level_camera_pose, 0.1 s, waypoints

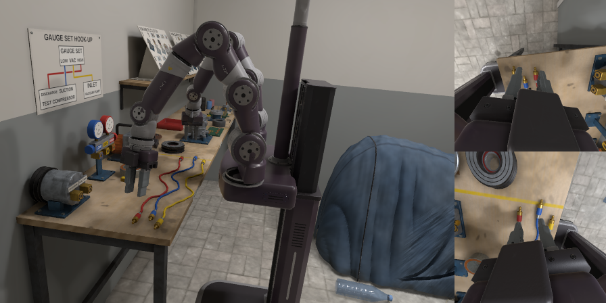R -140 422 1450, -4 97 24, 98 -1 20, 34. L -232 415 827, -7 98 -18, -91 1 41, 34. Base. Camera 1347, 3 32 95, 100 -8 0
R465605612496597524598499520034 L442604457493598482409501541034 B500500500

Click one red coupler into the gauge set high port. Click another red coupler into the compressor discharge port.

R461610612499596528600500505034 L441608463495598480403500526034
